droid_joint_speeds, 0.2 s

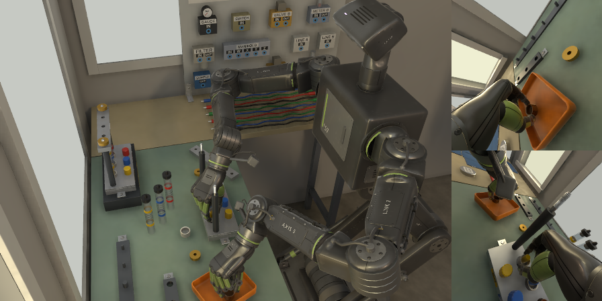R joints 77 26 -88 106 -127 59 -130, 464 44 47, -3 9 -100, 77 63 4, 11, tips 15 28 124, 15 65 125, 7 45 63, -10 43 56, -22 42 51. L joints 88 54 -106 119 37 -86 77, 478 283 30, -2 34 -94, -99 -16 -4, 13, tips 14 -27 124, 15 -64 126, 7 -45 64, -10 -43 57, -22 -41 52. Torso joints 366. Base. Camera 625 874 959, -18 -76 -63, -97 24 0

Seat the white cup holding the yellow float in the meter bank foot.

[-0.01, 0.00, -0.01, 0.00, -0.02, -0.01, 0.00, 1.00, 0.000, 0.000, 0.000, 0.000, 0.000, 0.000, 0.000, 0.000, 0.000, 0.000, 0.000, 0.000, 0.000, 0.000, 0.000, -0.04, -0.01, -0.01, -0.01, -0.04, 0.01, 0.03, 1.00, 0.000, 0.000, 0.000, 0.000, 0.000, 0.000, 0.000, 0.000, 0.000, 0.000, 0.000, 0.000, 0.000, 0.000, 0.000, 0.000, 0.000, 0.000, 0.00]
